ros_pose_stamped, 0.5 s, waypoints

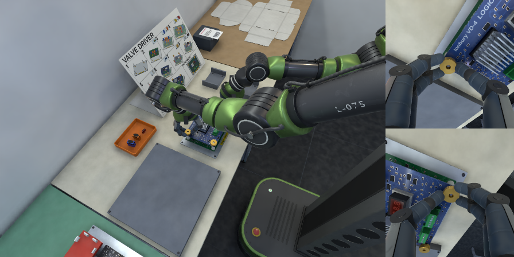R 456 -74 48, 0 0 -100, -88 -47 0, 14, tips 0 -16 145, 12 15 146, -12 15 146. L 562 85 47, 0 -1 -100, -88 -48 1, 14, tips 0 16 145, 12 -16 146, -12 -14 146. Base. Camera 283 507 766, 30 -50 -81, -88 -46 -5
right_pose: {position: {x: 0.4560, y: -0.0741, z: 0.0481}, orientation: {x: 0.857, y: -0.515, z: -0.001, w: 0.002}}
right_gripper: {position: 0.0142}
right_thumb: {thumb_x: 0.0000, thumb_y: -0.0162, thumb_z: 0.1451}
right_index: {index_x: 0.0115, index_y: 0.0150, index_z: 0.1461}
right_middle: {middle_x: -0.0115, middle_y: 0.0152, middle_z: 0.1462}
left_pose: {position: {x: 0.5619, y: 0.0846, z: 0.0472}, orientation: {x: 0.860, y: -0.510, z: 0.000, w: 0.004}}
left_gripper: {position: 0.0137}
left_thumb: {thumb_x: 0.0000, thumb_y: 0.0157, thumb_z: 0.1452}
left_index: {index_x: 0.0115, index_y: -0.0164, index_z: 0.1464}
left_middle: {middle_x: -0.0115, middle_y: -0.0138, middle_z: 0.1463}
base: {forward: 0.0000, left: 0.0000, turn_left: 0.000}

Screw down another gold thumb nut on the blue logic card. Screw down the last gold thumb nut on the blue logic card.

right_pose: {position: {x: 0.4537, y: -0.0743, z: 0.0563}, orientation: {x: 0.981, y: -0.193, z: -0.001, w: 0.005}}
right_gripper: {position: 0.0237}
right_thumb: {thumb_x: 0.0000, thumb_y: -0.0209, thumb_z: 0.1451}
right_index: {index_x: 0.0115, index_y: 0.0201, index_z: 0.1460}
right_middle: {middle_x: -0.0115, middle_y: 0.0198, middle_z: 0.1466}
left_pose: {position: {x: 0.5631, y: 0.0828, z: 0.0558}, orientation: {x: 0.983, y: -0.181, z: 0.001, w: 0.000}}
left_gripper: {position: 0.0239}
left_thumb: {thumb_x: 0.0000, thumb_y: 0.0212, thumb_z: 0.1454}
left_index: {index_x: 0.0115, index_y: -0.0211, index_z: 0.1463}
left_middle: {middle_x: -0.0115, middle_y: -0.0186, middle_z: 0.1464}
base: {forward: -0.0001, left: 0.0001, turn_left: 0.000}
